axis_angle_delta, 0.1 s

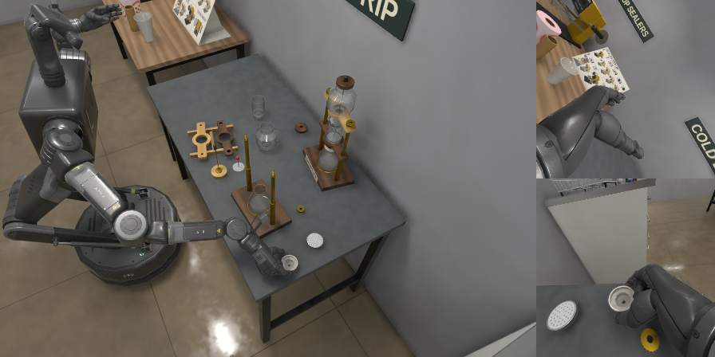R 678 -606 21, 71 3 -71, 4 -100 0, 33, tips 15 13 124, 15 78 125, 6 43 69, -10 40 61, -21 40 55. L 199 490 369, 95 -30 12, -31 -95 7, 96, tips 15 12 123, 21 -106 124, 4 -106 125, -13 -107 122, -28 -104 102. Base. Camera 496 -1075 1138, 14 59 -79, 97 -23 0

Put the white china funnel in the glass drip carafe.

right position: 0.0 0.1 1.4; rotation: 0.41 -0.79 0.46 0.1; gripper: 1.8; thumb: 0.1 1.3 -0.1; index: 0.1 -1.2 -0.2; middle: 0.0 0.0 -0.3; ring: 0.0 0.0 -0.2; little: 0.0 0.0 -0.2
left position: 0.0 0.0 0.0
base: 0.0 0.0 0.0
